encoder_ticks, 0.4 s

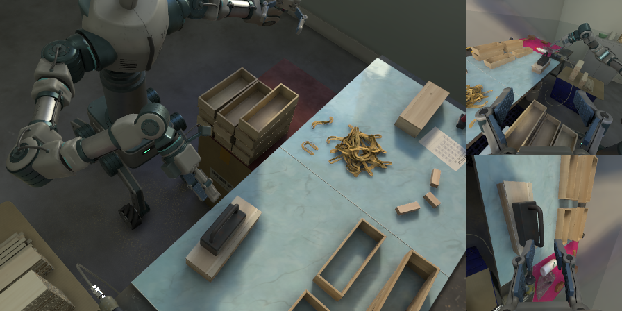R joints 112 46 -63 105 -116 82 -46, 685 -199 914, 71 15 -69, 68 12 73, 34. L joints 46 62 30 126 -63 74 0, 443 288 1009, 53 -81 -23, -81 -57 14, 96. Torso joints 91. Camera 1026 -552 1809, -35 44 -83, 68 73 9
3326,2573,1334,3237,723,2985,1520,34,2577,2748,2390,3482,1331,2891,2043,96,91

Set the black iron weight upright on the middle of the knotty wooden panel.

3333,2579,1341,3248,731,2994,1523,34,2578,2749,2390,3482,1331,2891,2044,96,91
